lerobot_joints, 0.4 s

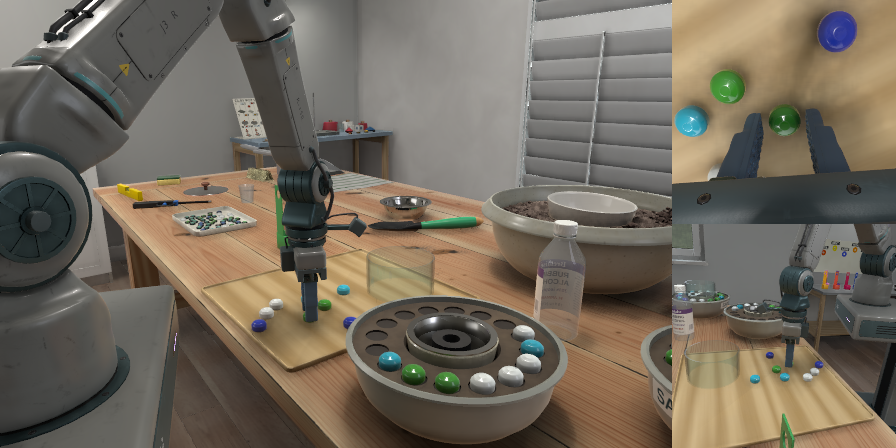R joints -45 43 2 114 -4 23 54, 377 334 26, 0 0 -100, -7 -100 0, 34. Torso joints 436. Camera 235 -447 398, 23 94 -27, 97 -25 -2
{"j1.pos": -44.6, "j2.pos": 43.4, "j3.pos": 2.3, "j4.pos": 113.6, "j5.pos": -4.0, "j6.pos": 23.0, "j7.pos": 53.7, "grip.pos": 31, "t1.pos": 436.2}

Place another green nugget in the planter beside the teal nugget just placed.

{"j1.pos": -44.7, "j2.pos": 44.1, "j3.pos": 2.2, "j4.pos": 113.5, "j5.pos": -4.0, "j6.pos": 22.4, "j7.pos": 53.8, "grip.pos": 31, "t1.pos": 436.2}
